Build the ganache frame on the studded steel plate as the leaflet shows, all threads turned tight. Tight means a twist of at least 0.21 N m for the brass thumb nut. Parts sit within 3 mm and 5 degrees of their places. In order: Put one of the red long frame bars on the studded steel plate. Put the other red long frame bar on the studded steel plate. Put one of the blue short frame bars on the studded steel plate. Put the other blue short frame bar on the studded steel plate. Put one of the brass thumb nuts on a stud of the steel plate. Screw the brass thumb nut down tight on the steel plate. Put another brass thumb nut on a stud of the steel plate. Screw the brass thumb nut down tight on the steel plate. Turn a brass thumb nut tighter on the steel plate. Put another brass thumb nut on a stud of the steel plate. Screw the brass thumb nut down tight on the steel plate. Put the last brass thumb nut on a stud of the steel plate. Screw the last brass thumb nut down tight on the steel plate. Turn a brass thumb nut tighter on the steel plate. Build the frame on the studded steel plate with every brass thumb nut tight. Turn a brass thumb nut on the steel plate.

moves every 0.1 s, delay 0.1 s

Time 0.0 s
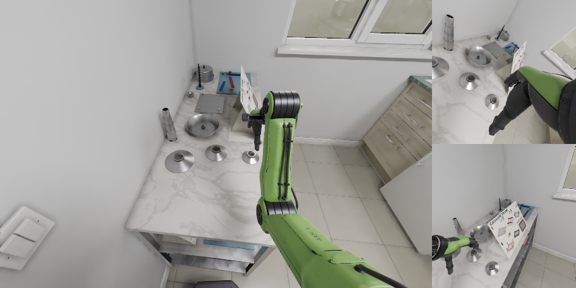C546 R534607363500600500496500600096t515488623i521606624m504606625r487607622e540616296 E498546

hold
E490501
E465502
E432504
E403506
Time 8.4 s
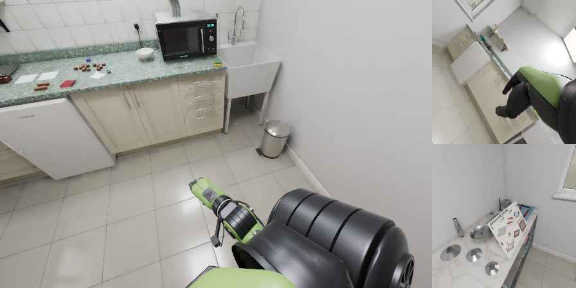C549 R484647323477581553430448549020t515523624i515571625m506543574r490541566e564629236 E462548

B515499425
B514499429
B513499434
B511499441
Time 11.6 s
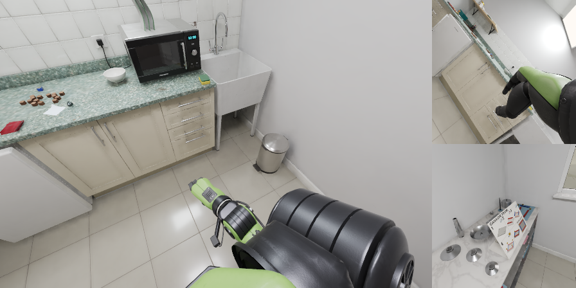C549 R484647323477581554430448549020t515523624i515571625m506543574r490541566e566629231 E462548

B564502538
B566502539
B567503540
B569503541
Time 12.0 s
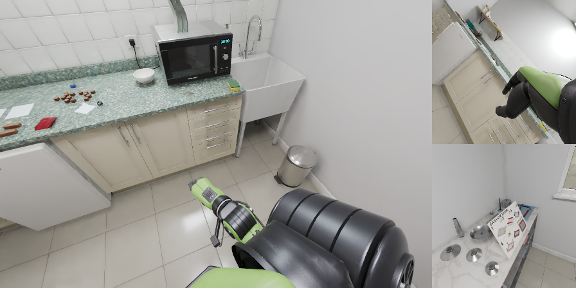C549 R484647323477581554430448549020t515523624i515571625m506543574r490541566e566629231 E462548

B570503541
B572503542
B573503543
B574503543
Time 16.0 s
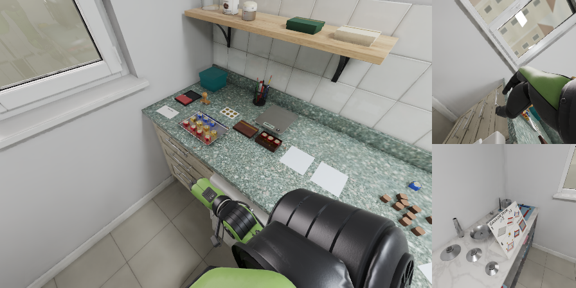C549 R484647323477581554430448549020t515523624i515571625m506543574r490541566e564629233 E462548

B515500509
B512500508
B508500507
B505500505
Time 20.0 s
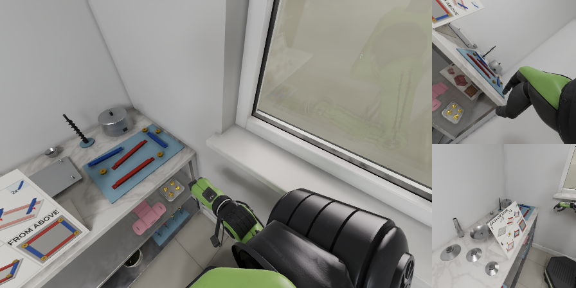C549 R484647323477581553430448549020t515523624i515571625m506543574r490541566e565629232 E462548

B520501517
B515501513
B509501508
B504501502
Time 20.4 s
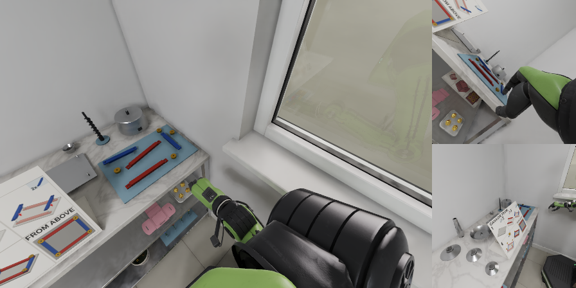C549 R484647323477581554430448549020t515523624i515571625m506543574r490541566e564629234 E462548

hold
hold
hold
hold
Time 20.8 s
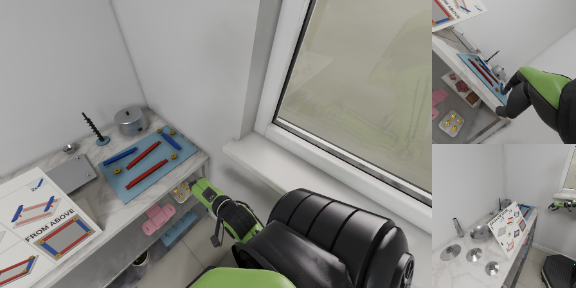C549 R484647323477581554430448549020t515523624i515571625m506543574r490541566e563629235 E462548

R494504510497501499500 B500500500
R489507521494503499500
R483509534492505499500
R480509543490506499500
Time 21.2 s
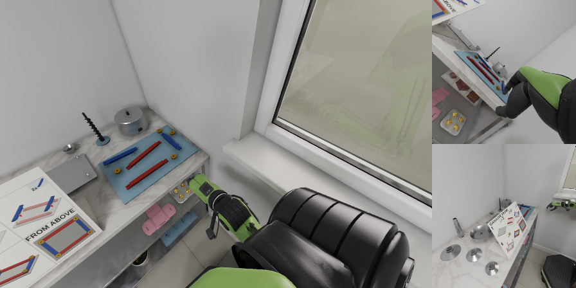C549 R481649329480584549431452554020t515523624i515571625m506543574r490541566e560632240 E462548

R478503546489507498500
R477498546490508498500
R476492545491507498500
R474487543492506498500
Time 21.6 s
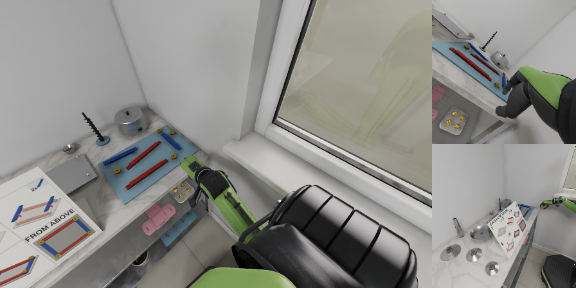C549 R471650348486592538436463568020t515523624i515571625m506543574r490541566e544639261 E462548

R471485539492504498500
R466485534491503498500
R460488525490501498500
R455492515488498498500
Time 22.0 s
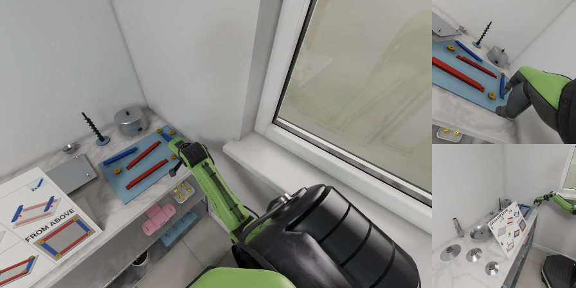C549 R457644363491596526440474575020t515523624i515571625m506543574r490541566e524637282 E462548

R452498503488496499500
R451501495488495499500
R452502488488494499500
R454501484489493499500
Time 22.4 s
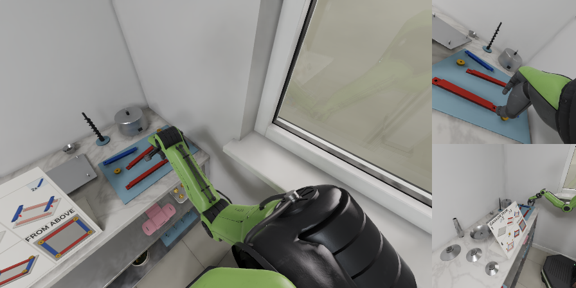C549 R437644363493600507434490575020t515523624i515571625m506543574r490541566e503629291 E462548

R462504484492493499500
R472508487494495499500
R485511492
R495512497
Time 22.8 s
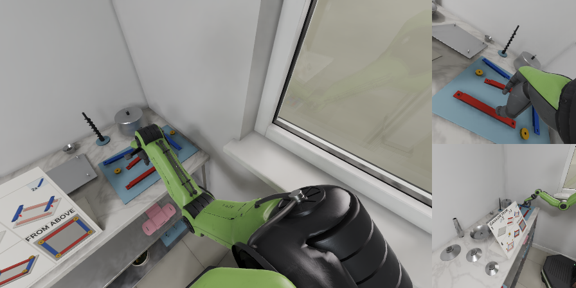C549 R423647357495600494428500570020t515523624i515571625m506543574r490541566e490622293 E462548

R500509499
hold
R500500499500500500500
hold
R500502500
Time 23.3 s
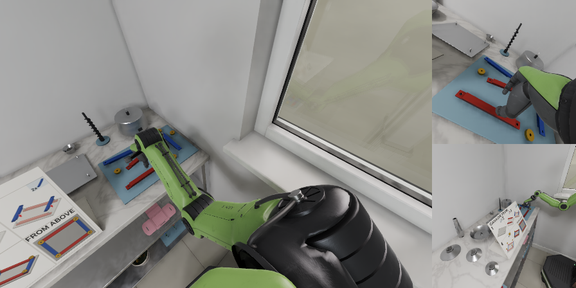C549 R422650356494600494428500570020t515523624i515571625m506543574r490541566e490623292 E462548

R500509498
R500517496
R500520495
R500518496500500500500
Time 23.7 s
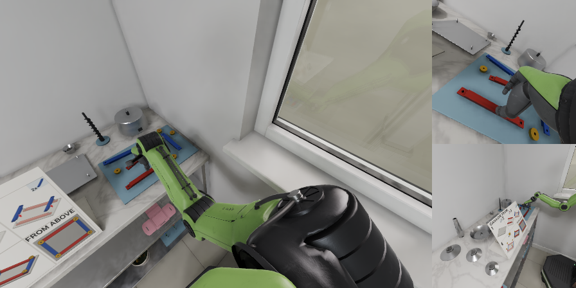C549 R422655355494600494428500569020t515523624i515571625m506543574r490541566e491624291 E462548

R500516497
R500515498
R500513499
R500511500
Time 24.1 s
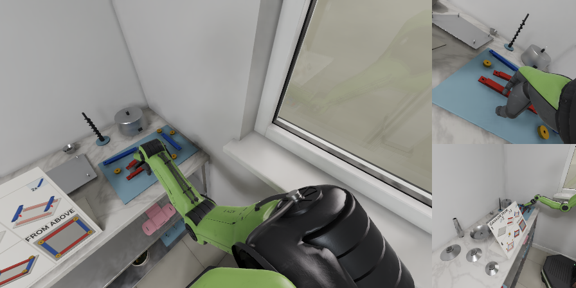C549 R422662354494600494428500569020t515523624i515571625m506543574r490541566e492625289 E462548

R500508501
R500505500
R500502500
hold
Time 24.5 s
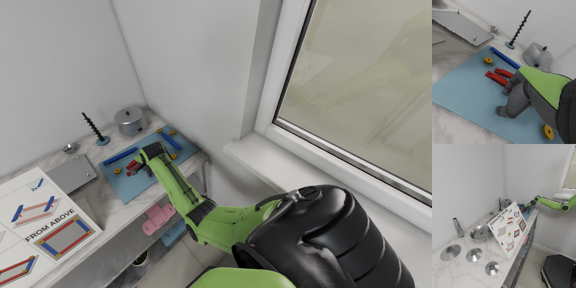C549 R422665354495600494428500569020t515523624i515571625m506543574r490541566e492625288 E462548

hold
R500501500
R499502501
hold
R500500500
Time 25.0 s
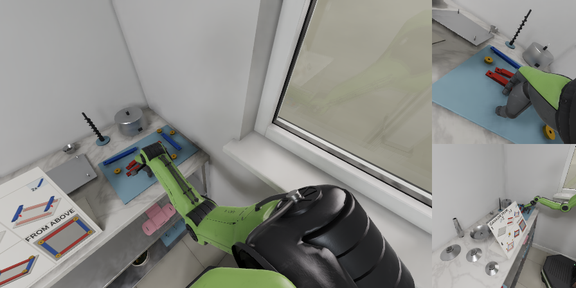C549 R422665354494600494428500570019t515523624i515571625m506543574r490541566e492625289 E462548

hold
hold
R500490500
R499479502
R497471508
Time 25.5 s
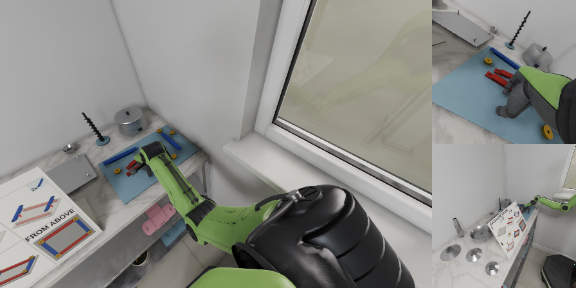C549 R422662354494600494428500569020t515523624i515571625m506543574r490541566e492625289 E462548

R495470515500501499500
R492475526500502499500
R490483533501503499500
R492492529501502499500
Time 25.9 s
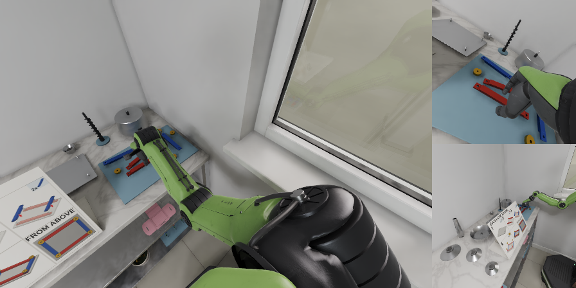C549 R419651363495600495430501571020t515523624i515571625m506543574r490541566e489620296 E462548

R495500520502501499500
R499506510
R501509502
R500507500
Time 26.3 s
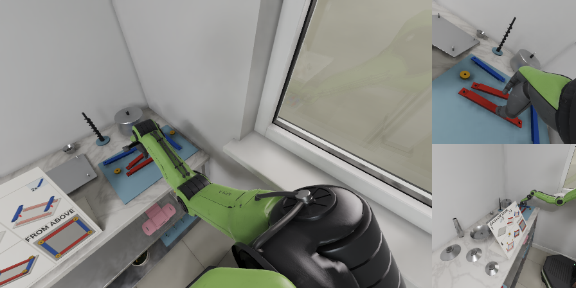C549 R417652370497600496431500572020t515523624i515571625m506543574r490541566e486614303 E462548

R500503500
hold
hold
R500509499
R500519499
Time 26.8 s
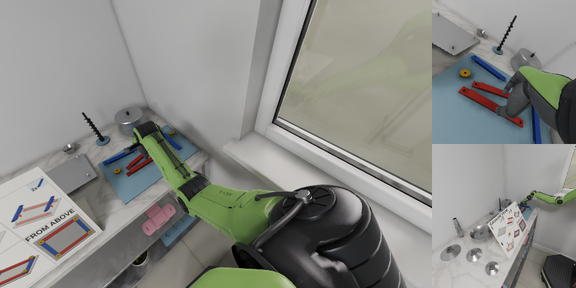C549 R417653370496600497431500572020t515523624i515571625m506543574r490541566e487614302 E462548

R500522499
R500518500
R500515500
R501512500
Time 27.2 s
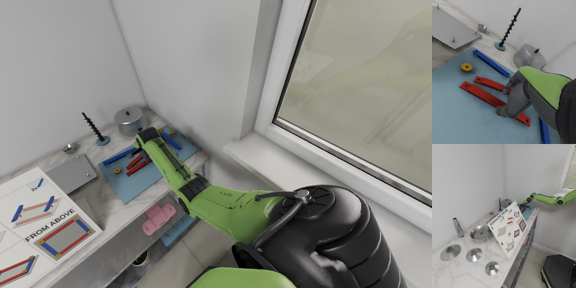C549 R417661370497600497431500572020t515523624i515571625m506543574r490541566e487615302 E462548

R501509500
R500506500500500500500
hold
R500501500
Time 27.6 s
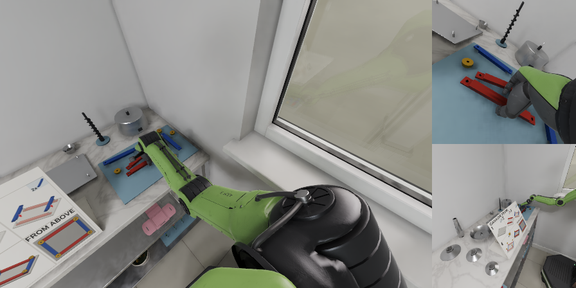C549 R417665370497600497431500572020t515523624i515571625m506543574r490541566e487615302 E462548

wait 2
Rt500506500i500496500
hold
Rt500506500i500495500
Rt500505500i500495500
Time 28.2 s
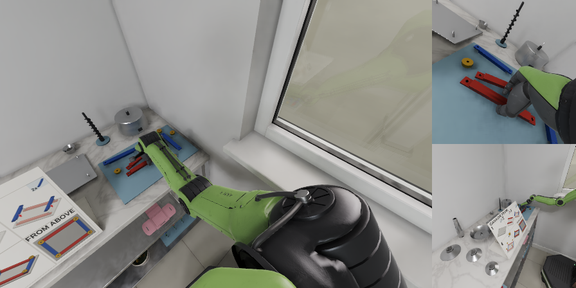C549 R417665370497600497431500572015t515526625i515570626m506543574r490541566e487615302 E462548

Rt500502500i500494500
Rt500499500i500494500
Ri500493500
Ri501493500
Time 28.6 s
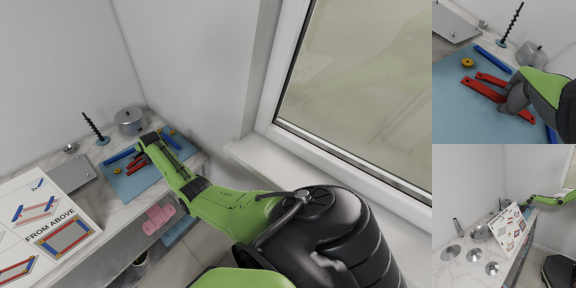C549 R417665370497600497431500572010t515529625i515565626m506543574r490541566e487615302 E462548

Ri501492500
Rt500501500i501495499
Rt500508498i501491497m500500499r500500499
Rt501514497i502487495m500500497r500500497
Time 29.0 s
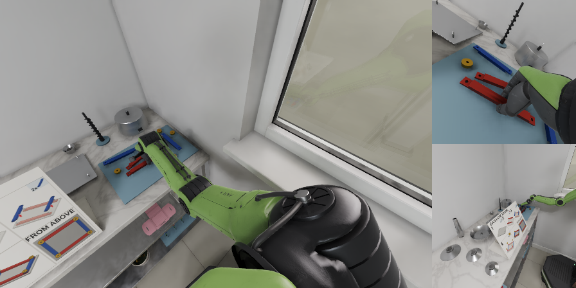C549 R417665370496600497431500572010t515527625i516560627m506543574r490541566e487615302 E462548

Rt502518495i503484494
Rm500500497r500500497
Rt502517495i503483494m500500497r500500497
Rt501517495m500500497r500500497
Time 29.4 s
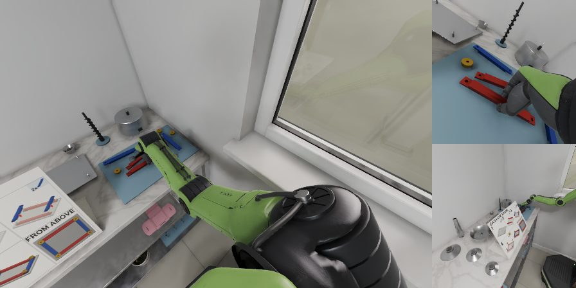C549 R417665370497600497431500572007t515529624i516559626m506544572r490541563e487615302 E462548

Rm500500497r500500497
hold
Rm500500497r500501497
R500495500
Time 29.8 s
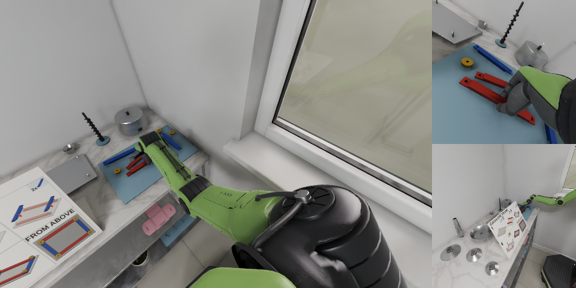C549 R417665370497600497431500572007t515529624i516559626m506544568r490541560e487615302 E462548

R499484500
R496469501500501502500t502517495m500500497r500501498
R493458500500502504500
R490454499500505507500
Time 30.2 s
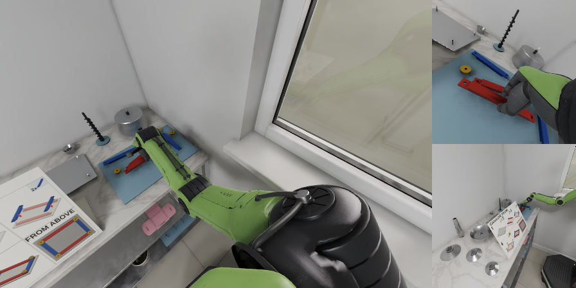C549 R417656370495600497432499573007t514529624i517559626m506544565r490542557e487615302 E462548

R486454499500507511500t503517495m500501498r500501499
R484455499499508512500
R485455498499508513500
R486454498500507513500
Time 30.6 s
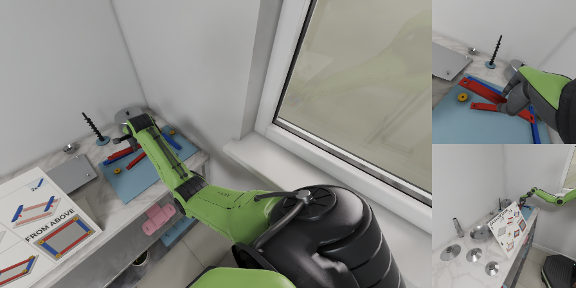C549 R410637370479598497440489580007t515529624i517559626m506545562r490543556e485613301 E462548

R487455497500505511500
R487454497500503509500
R487454496501501507500
R487453496502498504500
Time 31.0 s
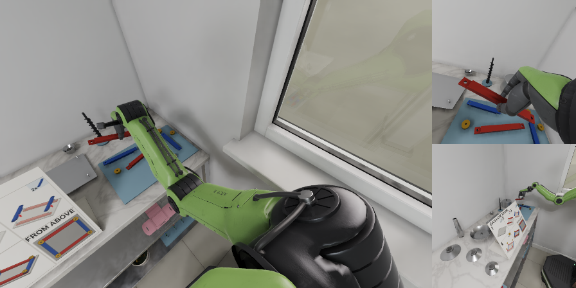C549 R404617369464593499448480583007t515529624i517559626m506545562r490543556e481610301 E462548

R486453497503496501500
R486453497502495499500
R487453496502495497500
R489456496502494496500
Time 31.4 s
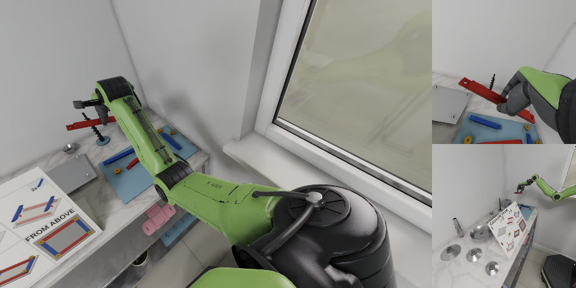C549 R398597367463593500444477580007t515529624i517559626m506545562r490543556e474601305 E462548

R492462495502495496500
R494470495501496497500
R496479496501497497500
R498487498
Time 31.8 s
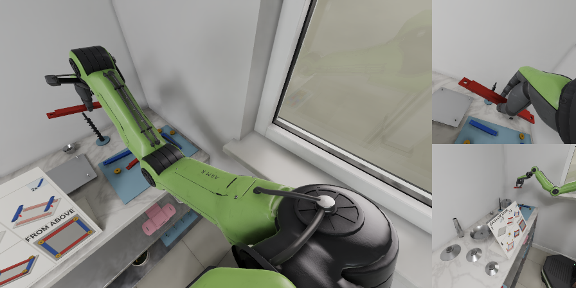C549 R395582366468595500437479575007t515529624i517559626m506545562r490543556e469588309 E462548

R499494499
hold
hold
hold
B503500499
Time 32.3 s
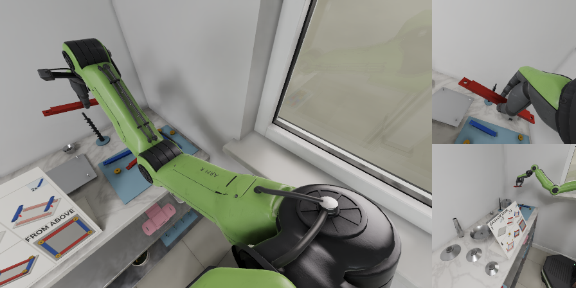C549 R395580365469595500437479574007t515529624i517559626m506545562r490543556e468585309 E462548

Rt504518495i502484494 B514500496
B528500491
B541499486
B551499483
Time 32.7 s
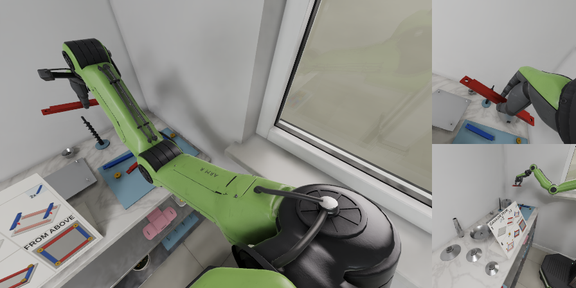C549 R394579366469595501437478574007t517530625i516559626m506545562r490543556e468585309 E462548

B558499483
B560499482
B558499482
B552499484
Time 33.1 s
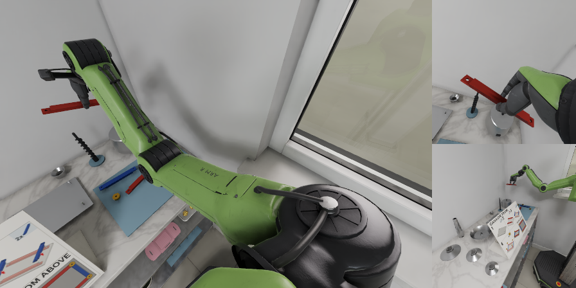C549 R395580365469595500437479574007t517530625i516559626m506545562r490543556e470585306 E462548

B543499487
B530500491
Rt501517494 B516500497
B504500502
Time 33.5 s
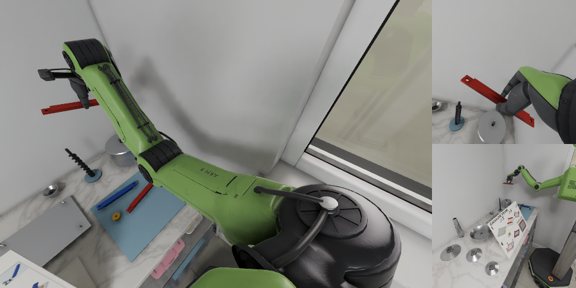C549 R395580365469595500436479574007t517530625i516559626m506545562r490543556e469585307 E462548

B499500509
B498500518
B498500527
R497502501 B498500535
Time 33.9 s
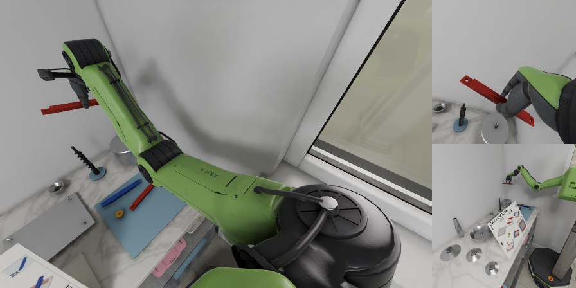C549 R395579365469595500437479574007t516530624i516559626m506545562r490543556e468585310 E462548

B498500543
B497500551
R500498498 B497500558
B496500564
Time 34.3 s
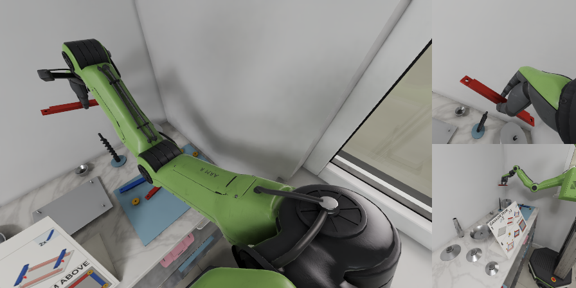C549 R394580365469595500436479574007t516530624i516559626m506545562r490543556e470585310 E462548

B496500569
B496500573
B496500577
R500499498500499500500 B496500580
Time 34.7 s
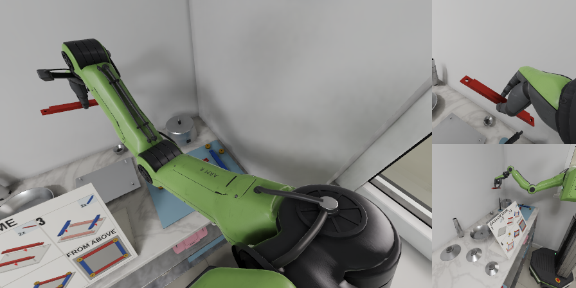C549 R394580365469595500436479574007t516530624i516559626m506545562r490543556e470585310 E462548

B495500582
R499500499 B495500582
R500500500500500500500 B495500583
B496500582
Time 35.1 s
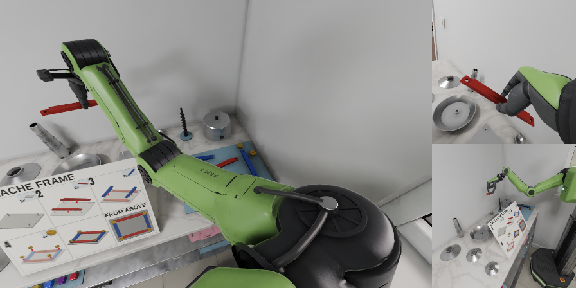C549 R394580365469595500436479574007t516530624i516559626m506545562r490543556e470585310 E462548

B496500580
B496500576
B495500572
B496500568
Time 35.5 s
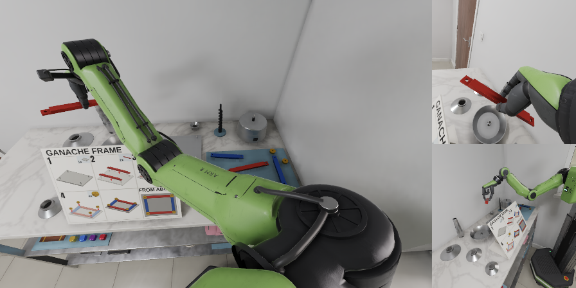C549 R394580365469595500436479574007t516530624i516559626m506545562r490543556e470585310 E462548

B496500562
R501499500 B497500555
B497500548
B498500541
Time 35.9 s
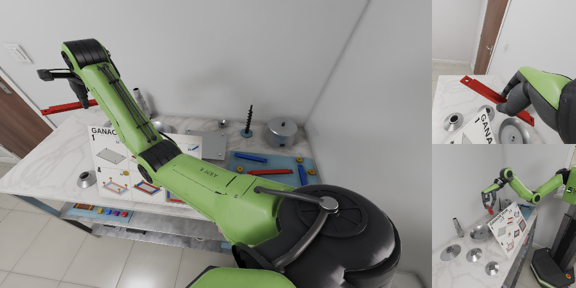C549 R394580365469595500436479574007t516530624i516559626m506545562r490543556e469585310 E462548

B498500533
R501500500 B498500524
B499500515
R502499501
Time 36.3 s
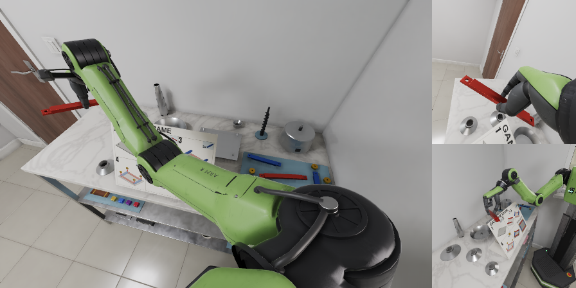C549 R395580365469595500436479574007t516530624i516559626m506545562r490543556e468585310 E462548

hold
hold
hold
hold
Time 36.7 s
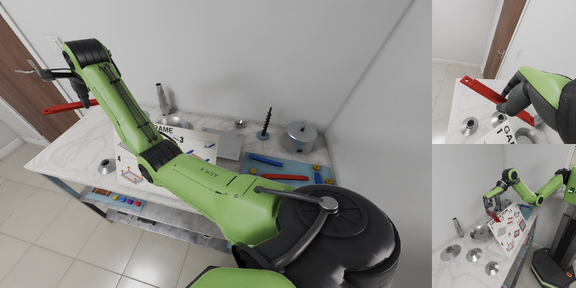C549 R395580365469595500436479574007t516530624i516559626m506545562r490543556e468585309 E462548

R507504508498503499500
R516509517496507498500
R525514526494510497500
R532518532493512496500
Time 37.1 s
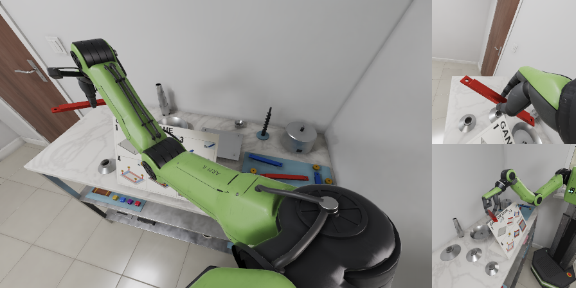C549 R399582370471596499441483579007t516530624i516559626m506545562r490543556e470585312 E462548

R536519533493513496500t501517495
R537519532494514497500
R538518531494514497500
R539517530494514496500
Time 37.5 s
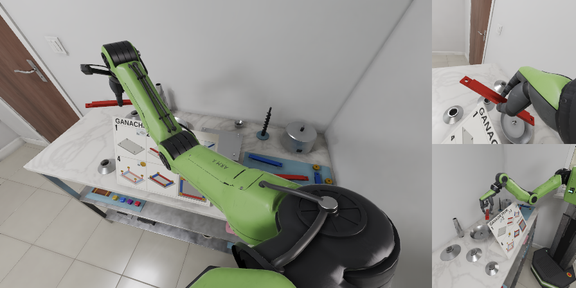C549 R414591384475597494458495590007t516530624i516559626m506545562r490543556e477586319 E462548

R540516528494514497500
R541517527494514497500
R543517526494514496500
R545515525495514497500
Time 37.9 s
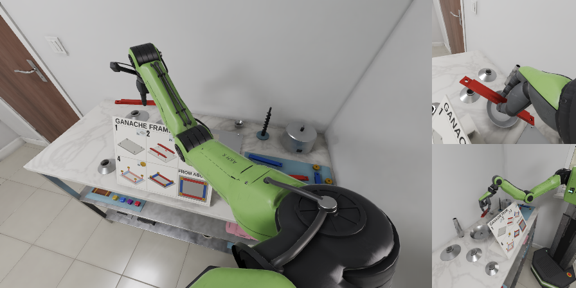C549 R431599396478597490477505597007t516530624i516559626m506545562r490543556e486587325 E462548

R545515523496514497500
R546516522495514497500
R546516520495514496500
R547516518496513496500
